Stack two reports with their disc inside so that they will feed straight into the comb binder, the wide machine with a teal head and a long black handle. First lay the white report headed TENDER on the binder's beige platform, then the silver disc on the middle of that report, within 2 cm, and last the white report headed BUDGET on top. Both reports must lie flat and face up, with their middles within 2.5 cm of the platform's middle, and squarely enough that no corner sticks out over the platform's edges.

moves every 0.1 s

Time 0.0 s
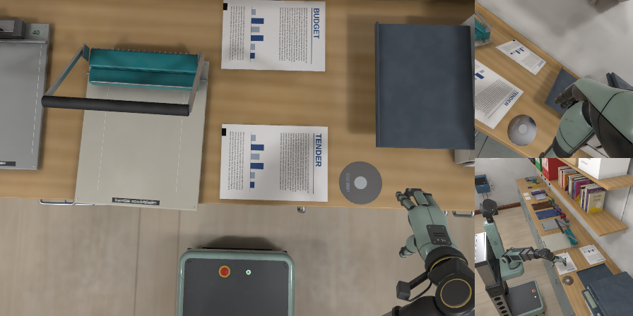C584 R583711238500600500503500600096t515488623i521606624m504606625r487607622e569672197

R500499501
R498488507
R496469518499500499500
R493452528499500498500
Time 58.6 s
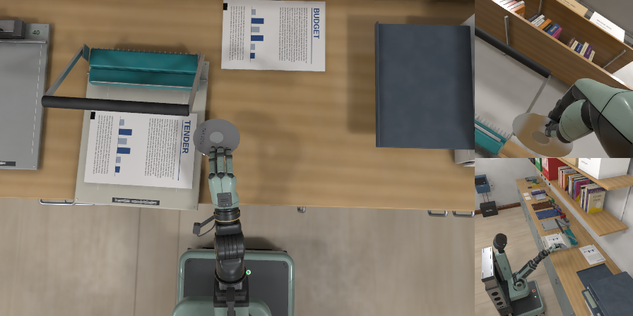C584 R483751281494534594497406534000t516542624i522553626m504553625r488552621e491775204

R423506504i497486494m500498499
R424508502
R424509500
R425510498
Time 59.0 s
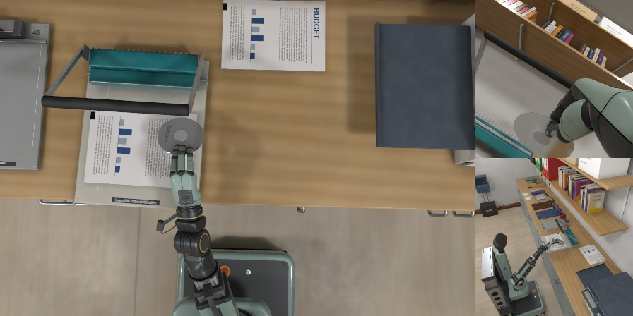C584 R459753282494534594497406534000t515542624i519553626m504553624r488551621e473776206

R426513497500498500500
R434516495498498500500
R445520494495499500500
R463523494491499500500
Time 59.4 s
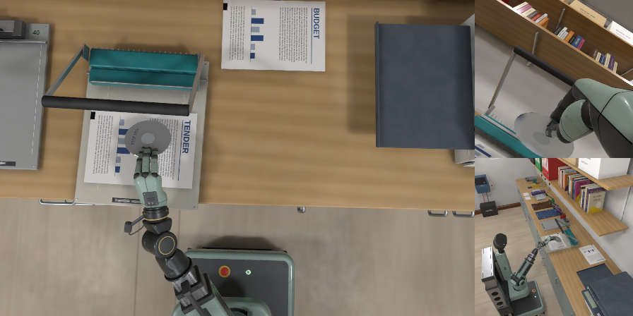C584 R438758281493536593497407536000t515542624i519553626m504553624r488551621e457779206

R480526494488499499500
R493525495486499499500
R498524495484499498500
R500521495484500498500
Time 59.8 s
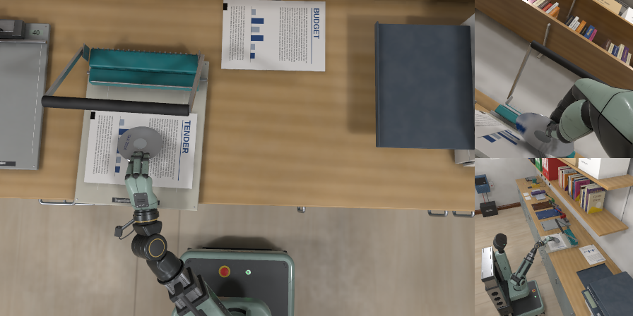C584 R432766279492548588496412548000t515542624i519553626m504553624r488551621e453779204

R501519495484500498500
R501514496488500499500m500499500
hold
hold
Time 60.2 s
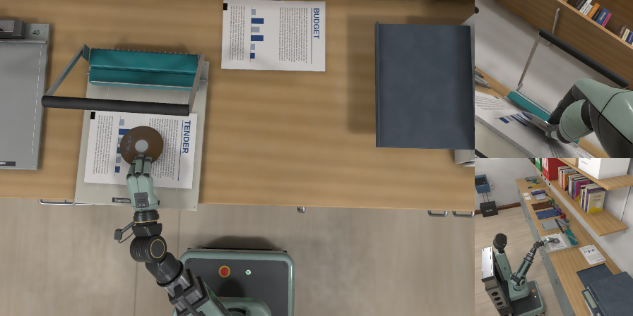C584 R433772277493559581495419559000t515540625i519554626m504554625r488551621e453777203

hold
hold
R501499501t502514495i501488496r500499499
R501498501t501505499i501496499m500499500r500499500
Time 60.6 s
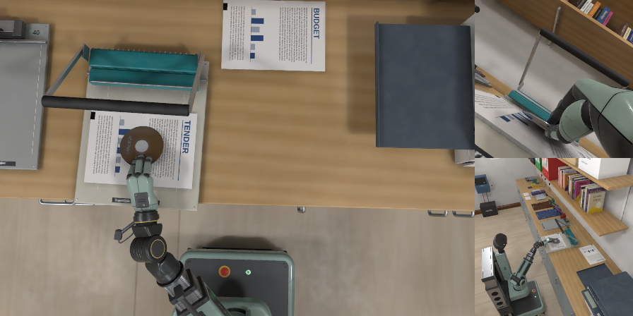C584 R433772277493559580495419559000t515540625i520554626m504554625r488552621e453777203

Rt500499500i499500500m500501500r500501500
Ri499501500
Rt500500499i499501500m500502500r500501500
Ri500502499m500502500r500501500
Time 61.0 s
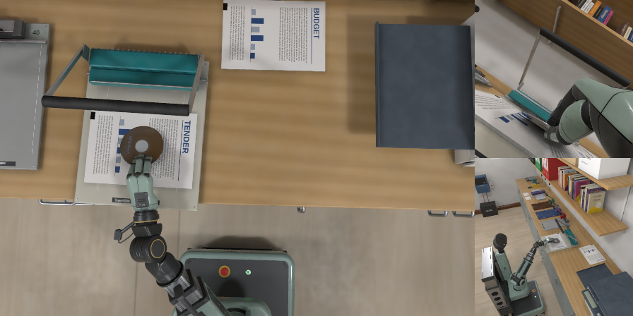C584 R433772277493560580495420560003t515537625i519555627m504555625r488553621e453777203

R501499496t500498500i499504500m500503500r500503500
R501498491499500500500t500494499i500509499m500506500r500507500
R502498487t500492499i501509499m500508500r500509501
R502497485498500500500t500495499i502505499m500506500
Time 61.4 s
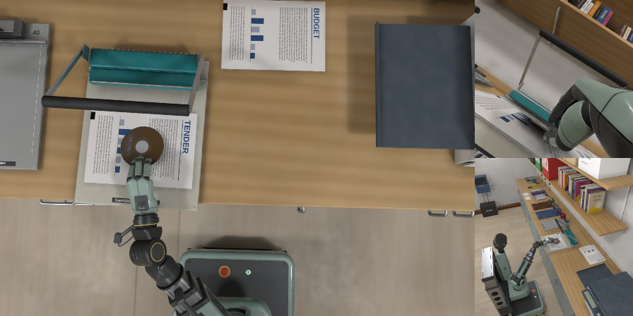C584 R433771274493560579495420560016t515532624i519563625m504562625r488560621e453776201

R502489485i502501500m500502500r500504501
R502481487
R502480491
hold
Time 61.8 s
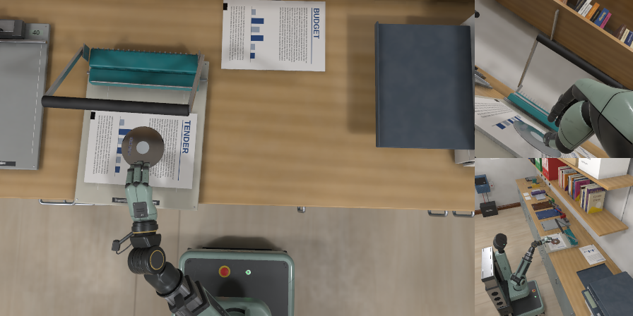C584 R433767270493561579495421561017t515531624i521563625m504563625r488563622e453773198

Rr500501500
hold
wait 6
R501498500
R501494500e500495500
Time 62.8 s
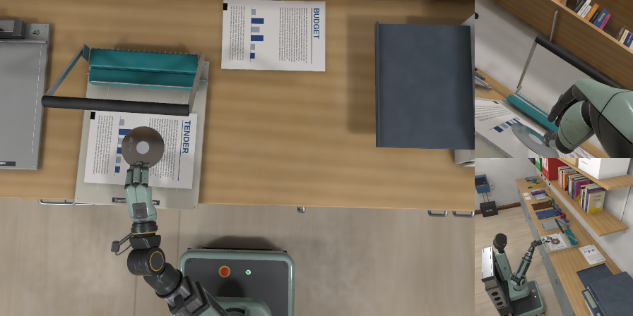C584 R433766270493561579495421561017t515531624i521563625m504563625r488564622e454771198

R501489500e500490500
R501482501e500482500
R501475501e501475500
R501469501e501469500
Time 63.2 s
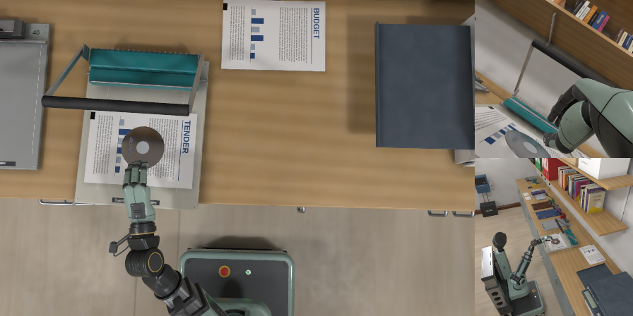C584 R433760270493561579495421561017t515531624i521563625m504563625r488564622e454767198

R501463501e500464500
R501464500e499465500
R501466500e500467500
R501467500e500468500
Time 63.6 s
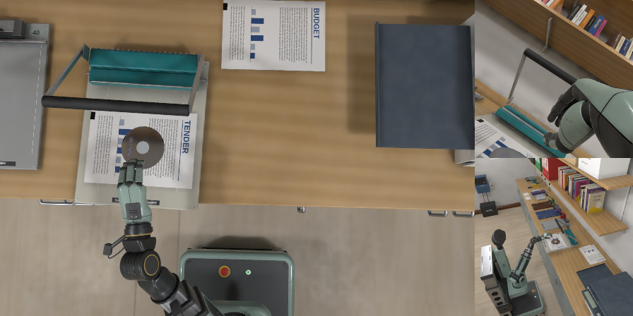C584 R433749270493562579495421561017t515531624i521563625m504563625r488564622e454756198

R501468501e500469500
R500471501e499472501
R500471501e499472501
R501471501e500471500
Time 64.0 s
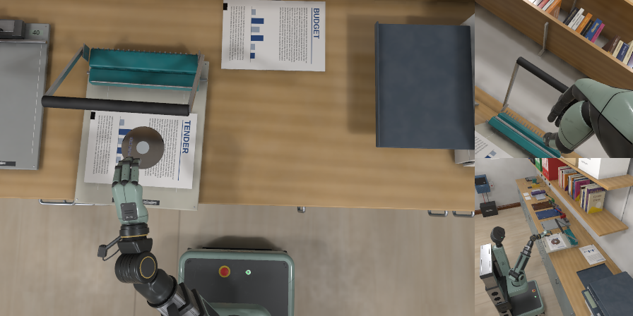C584 R433740270493561579495421561017t515531624i521563625m504563625r488564622e453747198

R501468501e500469500
R501471501e500471500
R501471500e500472500
R501471500e500472500
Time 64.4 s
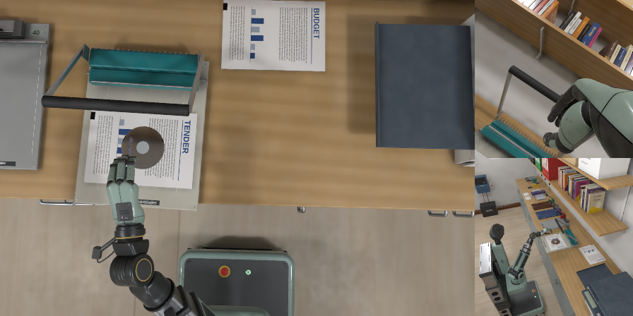C584 R433731270493561579495421561017t515531624i521563625m504563625r488564622e454738198

R501470500e500471500
R501468501e499469500
R501468501e500469501
R501469501e500469500
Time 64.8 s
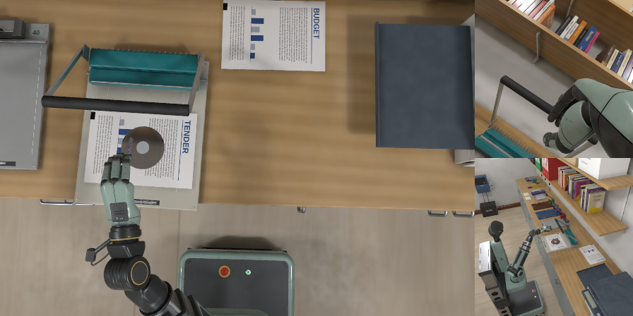C584 R433722270493561579495421561017t515531624i521563625m504563625r488564622e454729198

R501471501e500471500
R500474501e501473500
R500479501e500479500
R501486500e500486499
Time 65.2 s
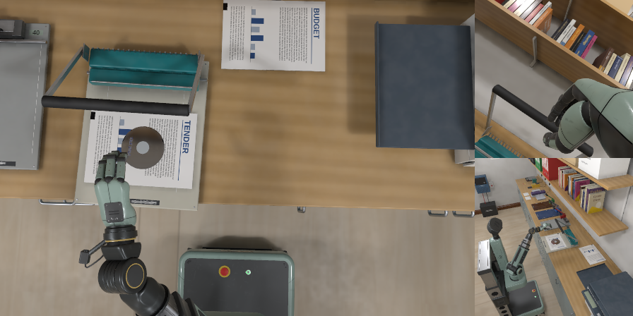C584 R433714270493561579495421561017t515531624i521563625m504563625r488564622e454720198

R501493500
hold
hold
hold
R521508505496500500500
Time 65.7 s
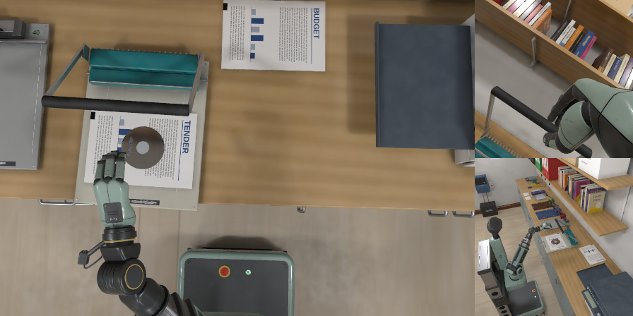C584 R433713270493561579495421561017t515531624i521563625m504563625r488564622e454719198

R541517510492501500500
R559525514489502500500
R566527516488502500500
R567528518487502499500
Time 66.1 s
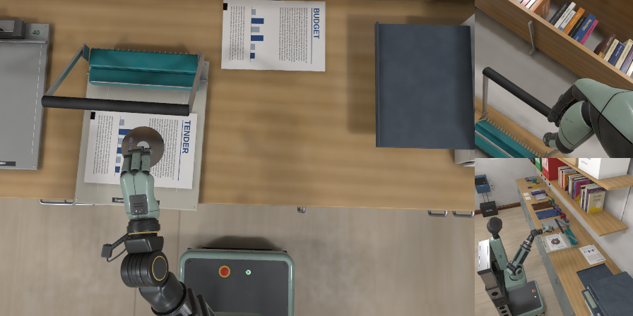C584 R447720273494569573496427568017t515531624i521563625m504563625r488564622e464720200

R568528519487502499500
R567529521487502499500
R567528523487502499500
R566529525487502499500
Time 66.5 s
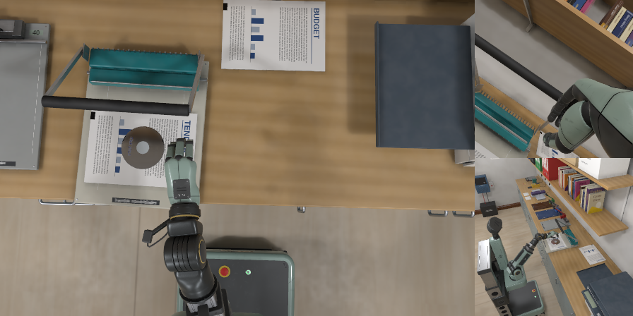C584 R468729278496578563496437578017t515531624i521563625m504563625r488564622e480722206

R566528527487502500500
R566528528487502500500
R565528530488502499500
R565527531488502499500
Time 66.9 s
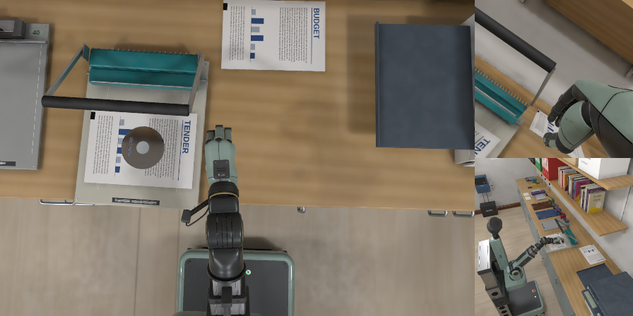C584 R488738286496586551497449586017t515531624i521563625m504563625r488564622e494723216

R564527533488502499500
R563527535488502499500
R563527536488502499500
R562527537488502499500
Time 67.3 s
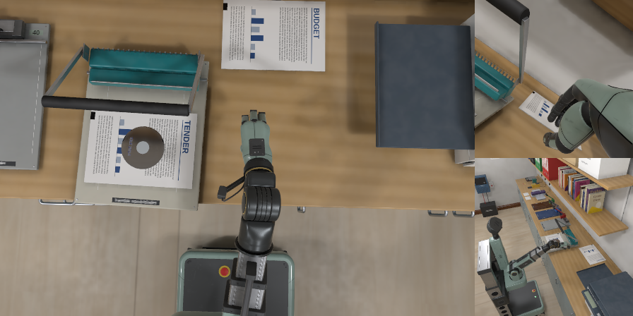C584 R508747296498592540499460592017t515531624i521563625m504563625r488564622e509724229

R562527538488502499500
R561527539488502499500
R560527541488502499500
R559526542489502499500
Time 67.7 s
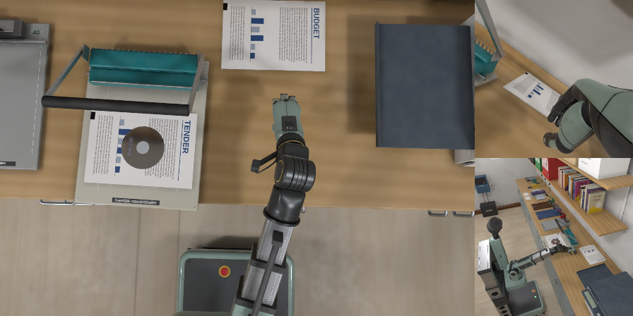C584 R527756307499596528500472596017t515531624i521563625m504563625r488564622e525725244

R559525543489502499500
R558525544489501499500
R558525545489501500500
R557525546489501500500
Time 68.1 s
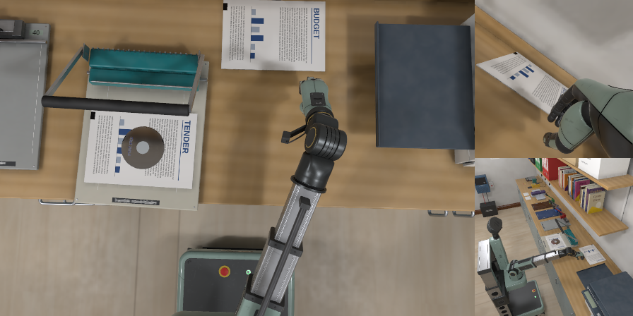C584 R545764320499599517501483599017t515531624i521563625m504563625r488564622e540727262

R557525546489502499500
R556525547490502499500
R553524545490502499500
R539517534
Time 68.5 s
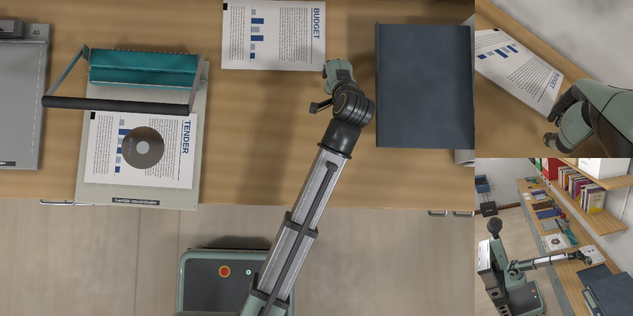C584 R562772333499600505503495600017t515531624i521563625m504563625r488564622e556729281

R523510520
hold
hold
hold
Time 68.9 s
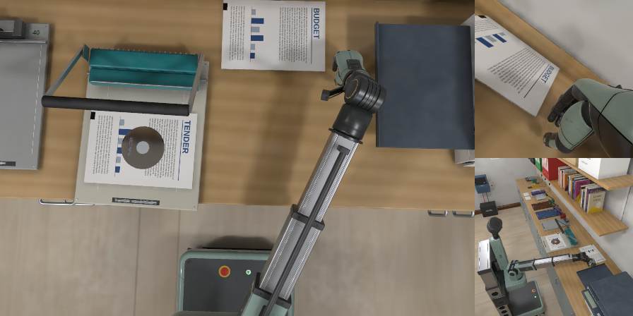C584 R568774338500600502503498600017t515531624i521563625m504563625r488564622e561730287

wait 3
R499499500
hold
hold
Rt504502501i501504501m500501501
Rt527514497i502526501m499514505r499505501
Rt546532485i504555491m499545504r498520503
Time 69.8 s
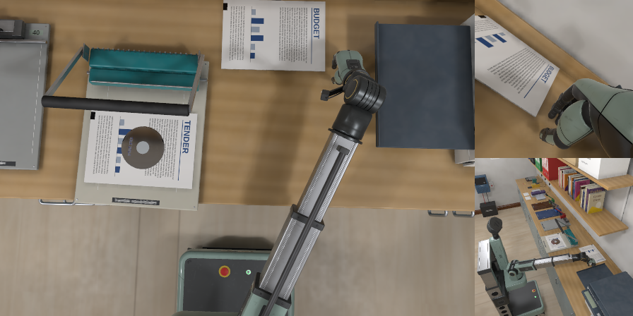C584 R568774338500600502504498600023t531537624i522578627m504571629r487566623e560730287

Rt546548469i504563480m500573488r497550497
Rt522555458i504552473m501567478r496570479
Rt496546462r497554478
Rt489525479i501512489
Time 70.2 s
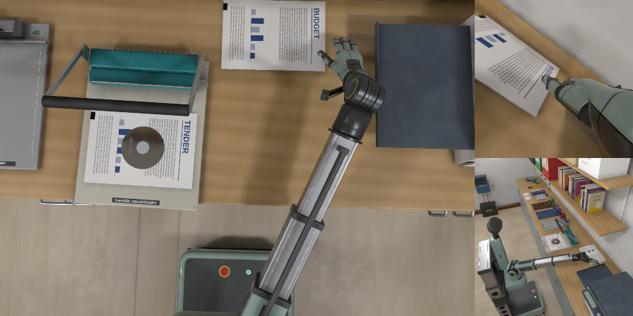C584 R568774338500600502504498600030t564598579i526640601m504645610r483637606e560730287

Rt492508495i500502498m500502498
Rt495497505i501493507m500474515r501491506
Rt493489514i502485513m500421511r503446518
Rt485483516i502474518m501398472r506405492
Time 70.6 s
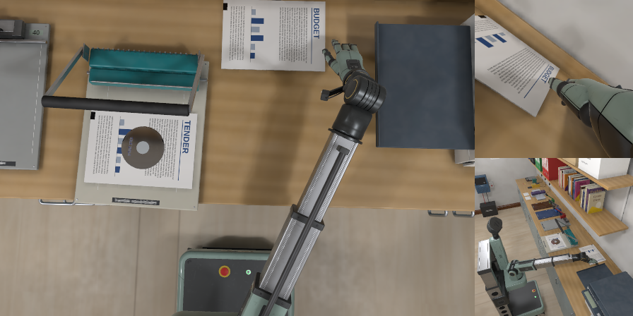C584 R568774338500600502504498600002t554595586i528631609m504592626r485606620e560730287

Rt479482512i502480513m501425444r506413452
Rt481487508i501487507m501471445r503453439
R500499500t489495500i500492504
Rt497498499m500500491
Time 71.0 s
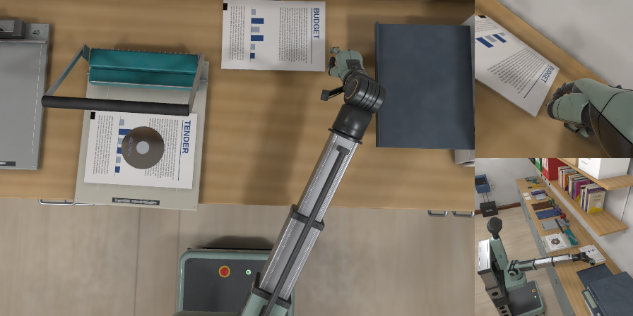C584 R568774338500600502504498600000t533581595i529612620m505540566r490537561e560730287

Rt500498499r500500496
R500504500m500500499
R499512500t499498501r500500499
R499518500
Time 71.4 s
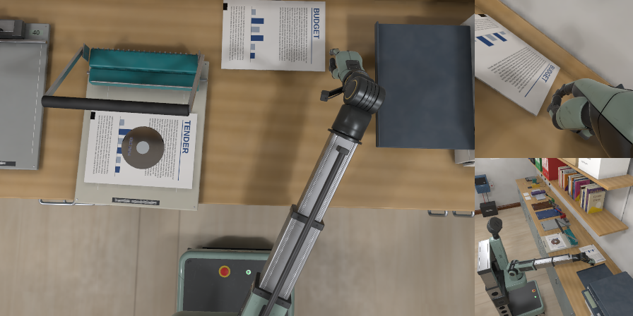C584 R568776338500600502504498600000t533578594i529610621m505540564r490537558e560731287

R499520500
R497517498
R493510493
R488504487
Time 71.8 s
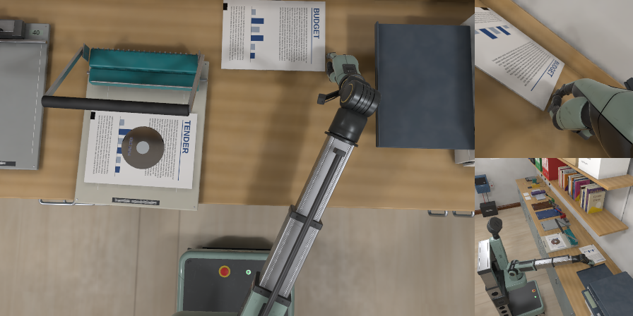C584 R566781337500600502504498600000t532578595i529610621m505540564r490537558e560736286

R485501484
R483500482
R482500482
R485496485
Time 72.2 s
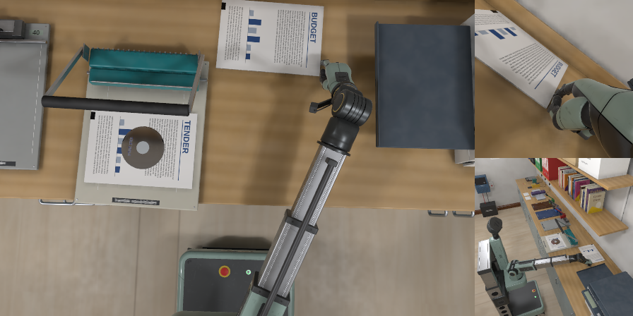C584 R561781332500600502504498600000t532578595i528611621m505540564r490537558e555737281

R491489491
R497482496
R500478500
R501480501
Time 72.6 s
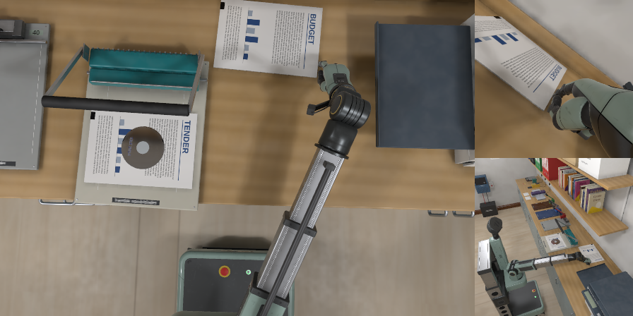C584 R560776330500600502504498600000t532578595i529610621m505540564r490537558e553733279

R501486501
hold
hold
hold
hold
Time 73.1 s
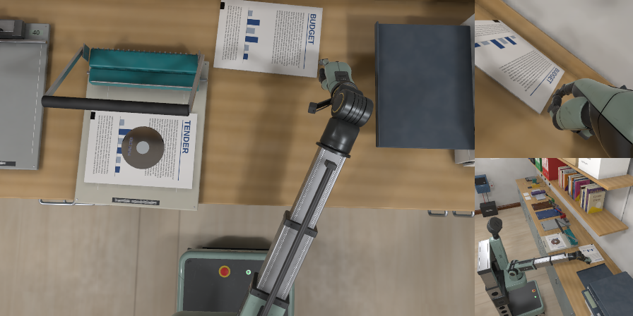C584 R560774330500600502504498600000t532578595i529610621m505540564r490537558e553730279

R484498517
R469496535500501500500
R455495550500502500500
R449494555500503500500
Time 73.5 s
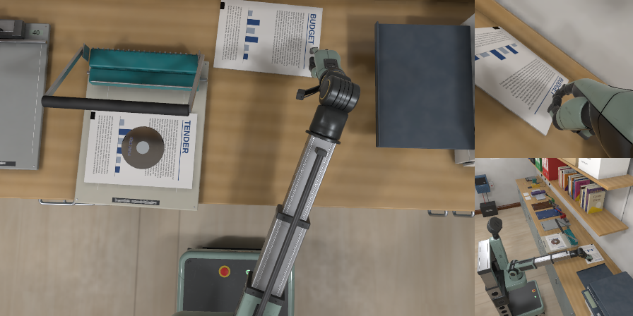C584 R551773340500600502505498600000t532578595i529610621m505540564r490537558e547729287

R447494556500503500500
R447494557500503500500
R447494557
R447493557500503500500
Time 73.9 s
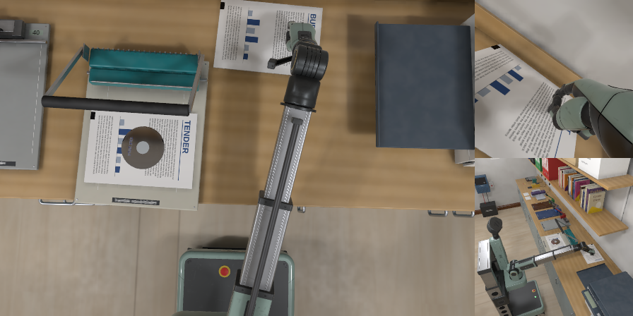C584 R536771358500600501508499600000t532578595i529610621m505540564r490537558e533727303

R447493557
R448495556500503500500
R457504551
R469514544
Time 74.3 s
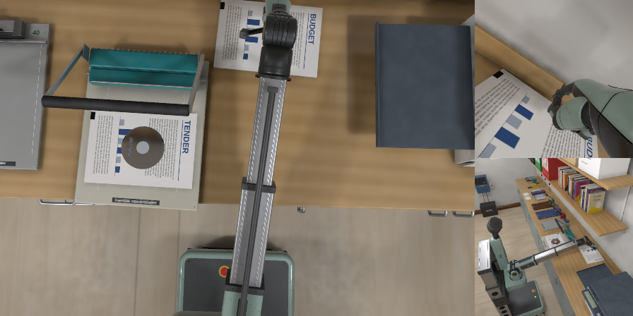C584 R521771375500600501510499599000t532578595i529610621m505540564r490537558e519726320

R483515530
hold
hold
hold
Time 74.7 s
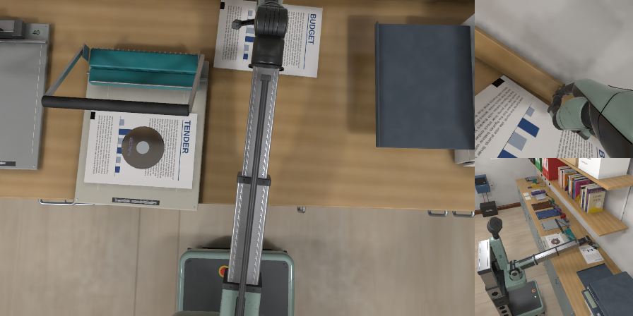C584 R518774380500600501511499599000t532578595i529610621m505540564r490537558e515729328

hold
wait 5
R501508502
R502515503
R502521504
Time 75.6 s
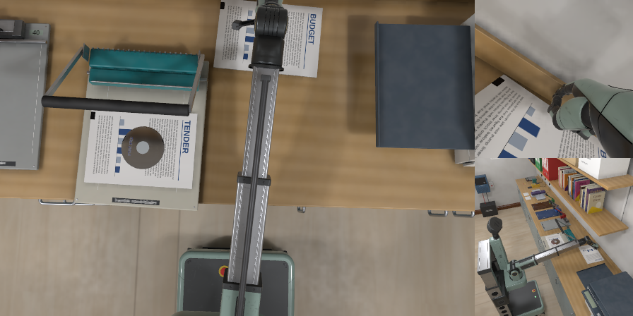C584 R518776381500600501511499599000t532578595i529610621m505540564r490537558e516731328

R502520502
R503514491
R505507478
R507501465
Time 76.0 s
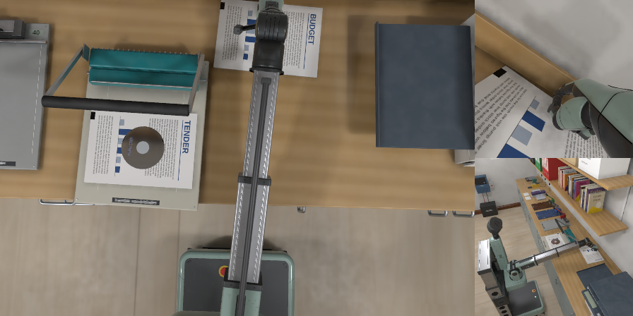C584 R519781379500600501511499599000t532578595i529611621m505540564r490537558e516735326

R508499456499500500500
R509499453
R509499452498500500500
R509499452
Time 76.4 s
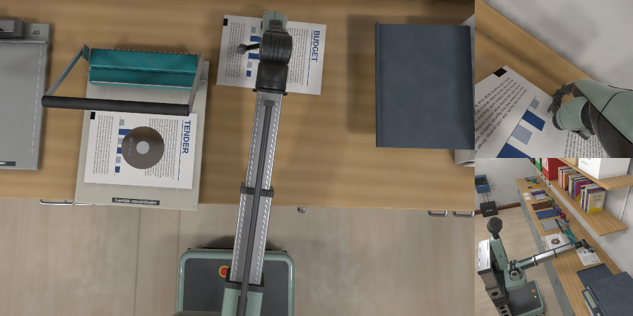C584 R521781366500600501511499599000t532578595i529611621m505540564r490537558e518735313

R509499452i500498501
R510500451498500500500
R510500451i499497501
R509499452i499497501
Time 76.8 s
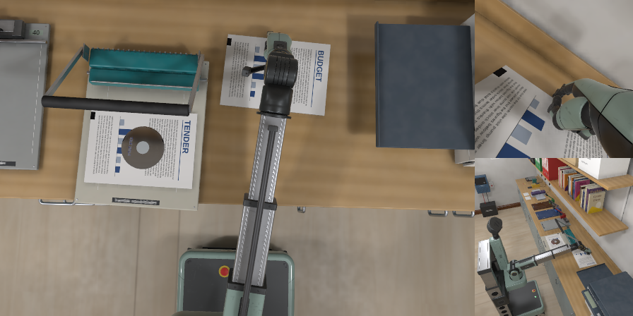C584 R524781351500600500511500599000t532578595i529611621m505540564r490537558e520735299

R509499452498500501500
R509499452
R510499453i500497501
R507500463
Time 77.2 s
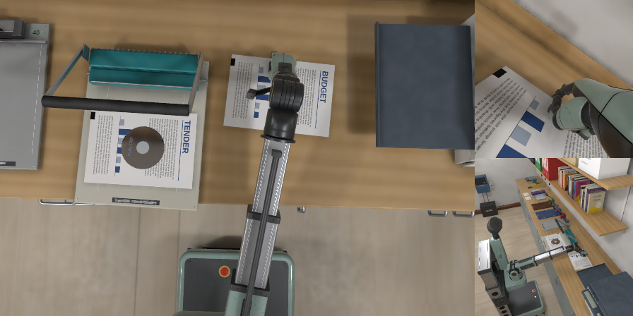C584 R526780336499600498511502599000t532578595i529610621m505540564r490537558e523735285

R505500474499500500500
hold
hold
hold
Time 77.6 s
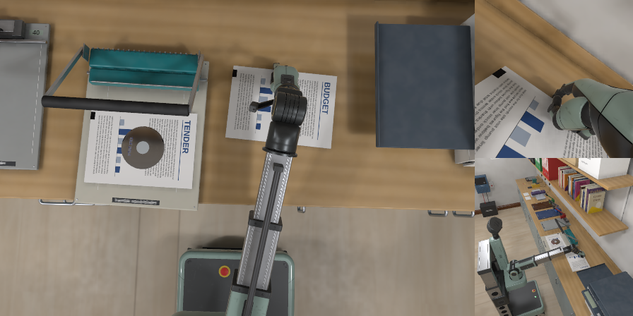C584 R527780329499600498511502599000t532578595i529610621m505540564r490537558e523735279

hold
hold
R502500485499500500500
R503499471
R505499459498500500500i499498501
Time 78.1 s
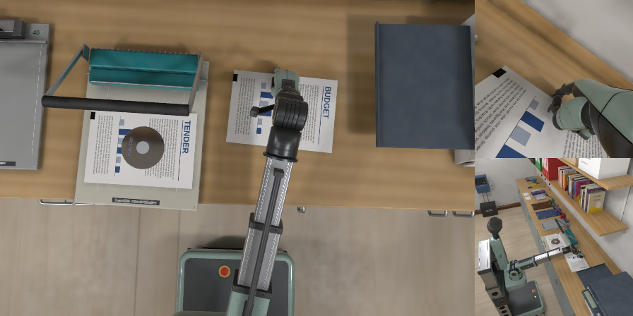C584 R528780325499600498511503599000t532578595i529610621m505540564r490537558e524735276

R505499454
R505500453
R505500453498500500500
R506500453
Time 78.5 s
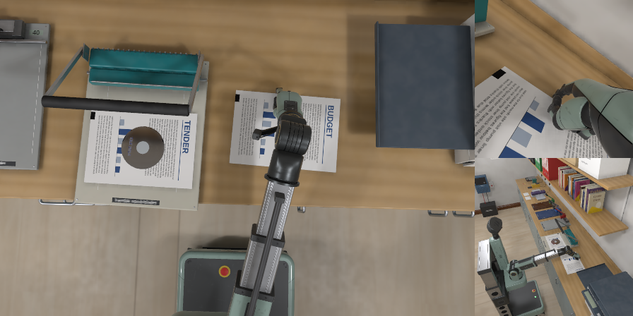C584 R529780310499600496511504599000t532578595i529610621m505540564r490537558e524736263

R506499453
R506499452498500500500
R505499452
R505500453498500500500
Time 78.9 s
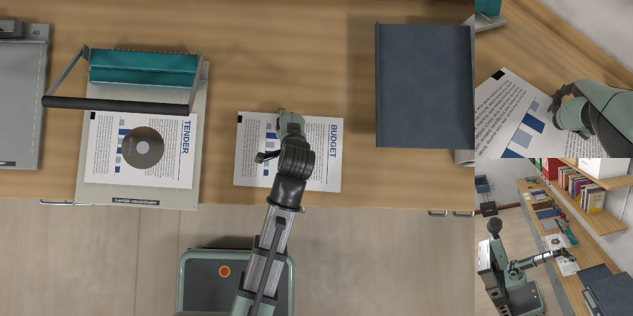C584 R531780295499600495511505599000t532578595i529610621m505540564r490537558e525736249

R505500453
R505500453498501500500i500498500
R506499454
R505500463
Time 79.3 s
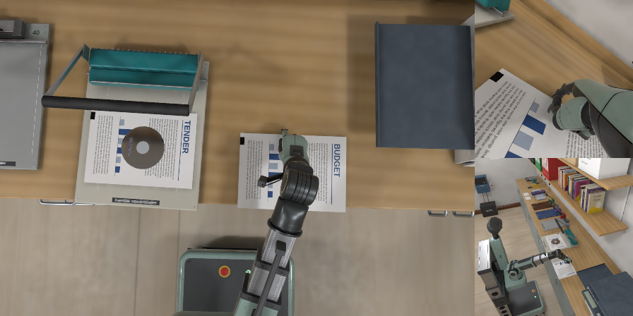C584 R532780281499600494512506599000t532578595i529609621m505540564r490537558e526736236

R503497475i499498501
R502485488i499497501
R501473496
R501474500i500499500
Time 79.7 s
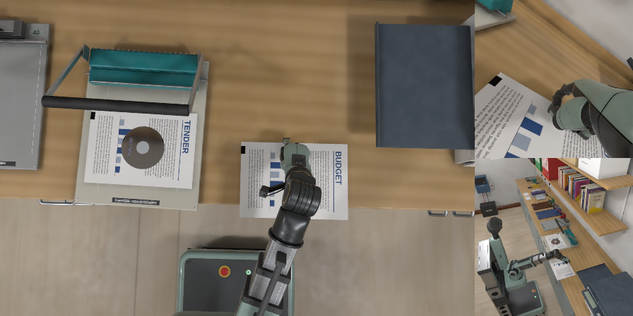C584 R533775276499600494512506599000t532578595i528607622m505540564r490537558e526734230

Ri501503499
hold
R500497500
hold
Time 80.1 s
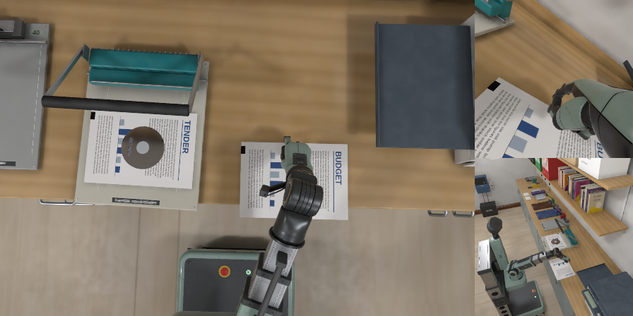C584 R533772276499600493512507599000t532578595i529610621m505540564r490537558e526730231

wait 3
R500500501
hold
hold
R500500501t500498502
Rt499484515i498499501m500498511r500498505
Rt494453531i495498503m500510541r500498527
